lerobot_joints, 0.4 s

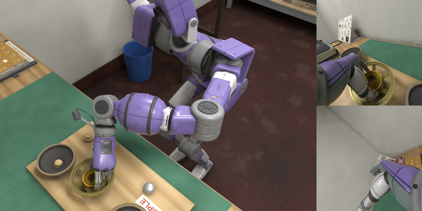R joints 53 121 47 127 -104 72 -22, 467 -234 473, 89 45 -8, 45 -89 -4, 96, tips 15 -12 123, 21 106 124, 4 106 125, -13 107 122. L joints 141 30 -95 89 58 -96 127, 687 152 65, 31 -15 -94, -43 -90 0, 39, tips 15 -10 125, 16 -85 126, 6 -44 66, -10 -41 60. Torso joints 182. Base. Camera 874 630 863, -48 -50 -72, -72 69 0
{"right_j1.pos": 53.2, "right_j2.pos": 121.4, "right_j3.pos": 46.6, "right_j4.pos": 126.6, "right_j5.pos": -104.2, "right_j6.pos": 71.8, "right_j7.pos": -21.7, "right_grip.pos": 100, "right_thumb_x.pos": 14.9, "right_thumb_y.pos": -12.0, "right_thumb_z.pos": 123.1, "right_index_x.pos": 21.1, "right_index_y.pos": 105.6, "right_index_z.pos": 124.2, "right_middle_x.pos": 3.9, "right_middle_y.pos": 106.3, "right_middle_z.pos": 125.3, "right_ring_x.pos": -12.6, "right_ring_y.pos": 106.7, "right_ring_z.pos": 121.6, "left_j1.pos": 141.2, "left_j2.pos": 29.8, "left_j3.pos": -94.7, "left_j4.pos": 88.8, "left_j5.pos": 58.1, "left_j6.pos": -96.5, "left_j7.pos": 127.3, "left_grip.pos": 41, "left_thumb_x.pos": 15.1, "left_thumb_y.pos": -10.1, "left_thumb_z.pos": 124.6, "left_index_x.pos": 15.6, "left_index_y.pos": -84.6, "left_index_z.pos": 125.8, "left_middle_x.pos": 6.4, "left_middle_y.pos": -43.6, "left_middle_z.pos": 66.1, "left_ring_x.pos": -9.9, "left_ring_y.pos": -41.0, "left_ring_z.pos": 59.6, "t1.pos": 181.8, "forward.pos": 0.0, "left.pos": 0.0, "turn_left.pos": 0.0}

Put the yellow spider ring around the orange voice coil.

{"right_j1.pos": 53.1, "right_j2.pos": 121.4, "right_j3.pos": 46.7, "right_j4.pos": 126.6, "right_j5.pos": -104.2, "right_j6.pos": 71.8, "right_j7.pos": -21.7, "right_grip.pos": 100, "right_thumb_x.pos": 14.9, "right_thumb_y.pos": -12.0, "right_thumb_z.pos": 123.1, "right_index_x.pos": 21.1, "right_index_y.pos": 105.6, "right_index_z.pos": 124.3, "right_middle_x.pos": 3.9, "right_middle_y.pos": 106.3, "right_middle_z.pos": 125.3, "right_ring_x.pos": -12.6, "right_ring_y.pos": 106.7, "right_ring_z.pos": 121.6, "left_j1.pos": 140.6, "left_j2.pos": 29.8, "left_j3.pos": -94.6, "left_j4.pos": 88.5, "left_j5.pos": 58.2, "left_j6.pos": -96.4, "left_j7.pos": 127.7, "left_grip.pos": 25, "left_thumb_x.pos": 15.7, "left_thumb_y.pos": -14.6, "left_thumb_z.pos": 124.5, "left_index_x.pos": 15.1, "left_index_y.pos": -80.6, "left_index_z.pos": 125.9, "left_middle_x.pos": 6.4, "left_middle_y.pos": -43.6, "left_middle_z.pos": 66.1, "left_ring_x.pos": -9.9, "left_ring_y.pos": -41.0, "left_ring_z.pos": 59.5, "t1.pos": 181.7, "forward.pos": -0.1, "left.pos": 0.1, "turn_left.pos": 0.0}
